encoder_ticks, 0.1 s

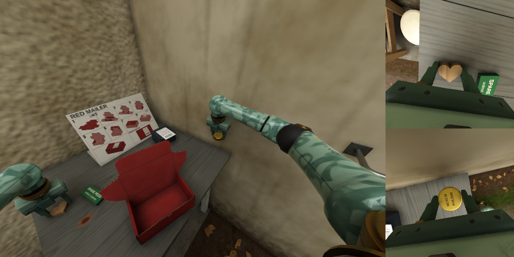R joints 79 46 -65 73 96 -115 122, 606 -408 139, 15 -24 -96, -88 -47 -2, 54. L joints 68 32 -57 56 88 -101 75, 617 332 14, 7 4 -100, 44 -90 0, 54. Torso joints 302. Base. Head -26 34. Camera 160 -39 557, 75 -36 -56, -43 -90 0
2950,2570,1311,2881,3142,739,3441,54,2818,2410,1395,2681,3054,900,2897,54,302,0,0,2048,1756,2432

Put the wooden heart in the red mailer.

2950,2571,1311,2882,3142,739,3442,44,2821,2420,1395,2707,3067,879,2918,44,302,0,0,2048,1756,2432
